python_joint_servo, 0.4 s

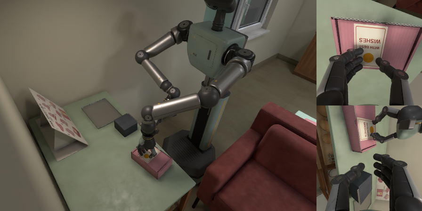R joints 62 19 -110 111 16 -77 85, 519 74 929, 79 23 -57, 55 15 82, 21, tips 0 -20 145, 23 19 147, 0 18 147, -23 18 146. L joints 82 20 -106 55 -71 4 53, 642 203 868, -1 0 -100, -28 96 0, 31, tips 0 25 145, 23 -23 147, 0 -23 147, -23 -23 147. Torso joints 812. Base. Camera 1029 762 1824, -46 -60 -65, -82 56 7
right.servo_j([1.082, 0.338, -1.926, 1.938, 0.280, -1.348, 1.475])
right.gripper.move(0.021)
right.move_thumb(0.000, -0.020, 0.145)
right.move_index(0.023, 0.019, 0.147)
right.move_middle(0.000, 0.018, 0.147)
right.move_ring(-0.023, 0.018, 0.146)
left.servo_j([1.432, 0.344, -1.844, 0.954, -1.240, 0.077, 0.923])
left.gripper.move(0.031)
left.move_thumb(0.000, 0.025, 0.145)
left.move_index(0.023, -0.023, 0.147)
left.move_middle(0.000, -0.023, 0.147)
left.move_ring(-0.023, -0.023, 0.147)
torso.move(0.812)
base.move(0.000, 0.000, 0.000)

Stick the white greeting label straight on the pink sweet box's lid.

right.servo_j([1.076, 0.339, -1.918, 1.933, 0.275, -1.343, 1.472])
right.gripper.move(0.020)
right.move_thumb(0.000, -0.021, 0.145)
right.move_index(0.023, 0.019, 0.146)
left.servo_j([1.406, 0.318, -1.856, 0.892, -1.216, 0.085, 0.895])
left.move_middle(0.000, -0.024, 0.147)
